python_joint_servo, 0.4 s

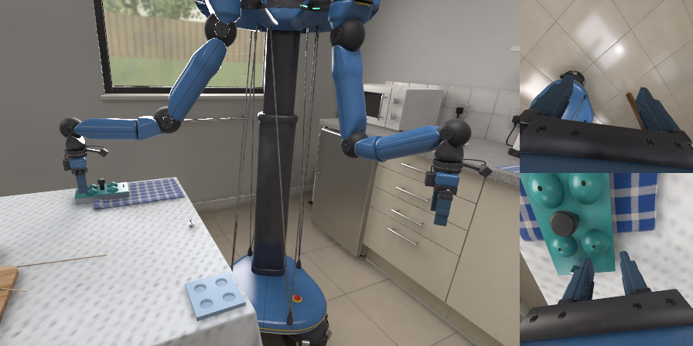R joints 73 26 65 0 -92 -19, 228 -702 63, -1 0 -100, 81 58 0, 40. L joints 37 10 105 1 -111 -147, 420 468 156, 7 4 -100, 94 -35 6, 94. Torso joints 722. Base. Camera 1206 16 526, -94 -6 -34, -8 100 5
right.servo_j([1.272, 0.451, 1.141, -0.006, -1.597, -0.323])
right.gripper.move(0.040)
left.servo_j([0.648, 0.183, 1.830, 0.018, -1.931, -2.564])
left.gripper.move(0.094)
torso.move(0.722)
base.move(0.000, 0.000, 0.000)

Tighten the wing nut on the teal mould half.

right.servo_j([1.275, 0.565, 0.955, 0.003, -1.520, -0.407])
left.servo_j([0.650, 0.183, 1.830, 0.019, -1.931, -2.566])
